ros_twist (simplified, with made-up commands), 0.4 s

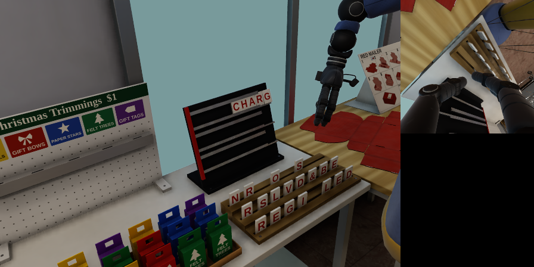R 561 -446 171, 2 39 -92, -57 76 31, 30, tips 0 -12 177, 15 18 178, -15 63 178. Camera 78 490 627, 69 -58 -43, -67 -74 -9

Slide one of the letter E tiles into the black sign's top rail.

twist: {linear: {x: -0.140, y: 0.013, z: -0.149}, angular: {x: -0.12, y: -0.12, z: 0.13}}
gripper: {position: 0.030}
thumb: {thumb_x: 0.000, thumb_y: 0.000, thumb_z: 0.000}
index: {index_x: 0.000, index_y: 0.000, index_z: 0.000}
middle: {middle_x: 0.000, middle_y: 0.000, middle_z: 0.000}
